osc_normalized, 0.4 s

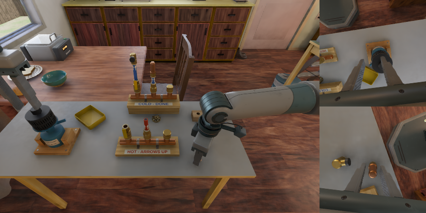R 442 -149 39, 0 0 -100, -86 51 0, 40. L 497 410 258, 0 0 -100, 0 100 0, 45. Base. Head 0 43. Camera 138 1 588, 73 0 -69, 0 -100 0

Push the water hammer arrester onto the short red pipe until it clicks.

[-0.001, 0.004, 0.001, 0.011, 0.004, 0.000, 1.00, 0.000, 0.001, -0.002, 0.000, 0.000, 0.000, 0.29, 0.000, 0.000, 0.000, 0.000, 0.000]
